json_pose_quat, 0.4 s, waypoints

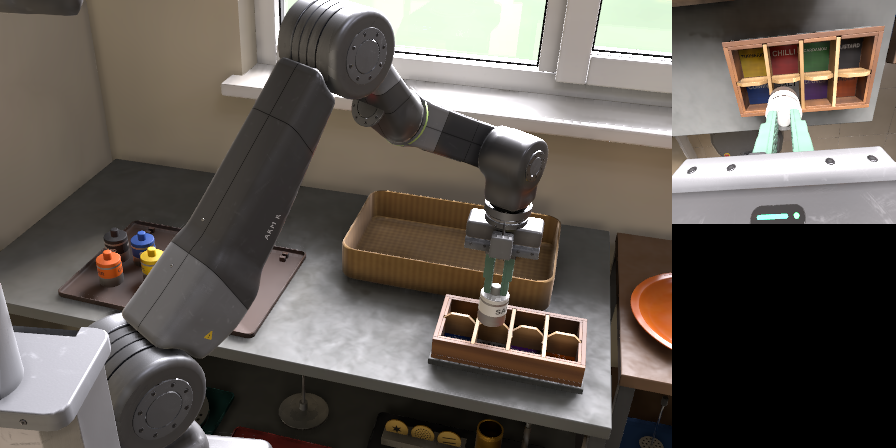R 474 -435 151, 0 1 -100, -19 -98 -1, 14. Base. Camera -540 -289 858, 85 9 -51, 11 -99 0
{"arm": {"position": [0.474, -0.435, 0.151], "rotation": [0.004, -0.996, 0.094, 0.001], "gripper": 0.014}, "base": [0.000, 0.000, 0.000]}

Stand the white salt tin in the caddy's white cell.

{"arm": {"position": [0.472, -0.439, 0.134], "rotation": [0.002, -0.996, 0.094, 0.000], "gripper": 0.000}}
